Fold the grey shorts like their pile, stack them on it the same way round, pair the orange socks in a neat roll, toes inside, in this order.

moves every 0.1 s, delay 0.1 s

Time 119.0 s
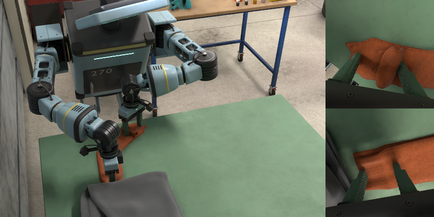C537 R458776511500600500476500597049e393715554 L472777583500600500438500421070e545710602

hold
hold
R500496500 L500502500499500500500
R500492500 L500503500498500501500
R500491500
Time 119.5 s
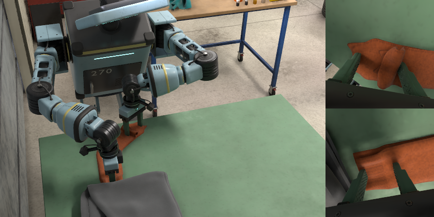C537 R458776511500600500476500597049e393715554 L472777583500600499438499421070e546710603

R500491500 L500502500499500501493
R500490499
R500489499 L500501500500500501493
R500489500 L499501499500500500493
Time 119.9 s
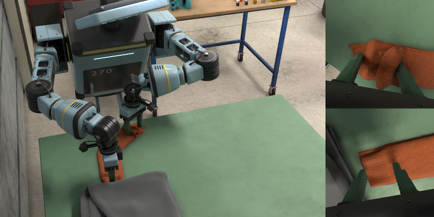C537 R458771511500600500476500597049e393713554 L472778583498600497439497421063e547710603

R500490500500499500503 L498502498500500500493
R500489500 L498501497500500500493
R499488500 L498501497500500500493
R497488501 L497502497500500500493
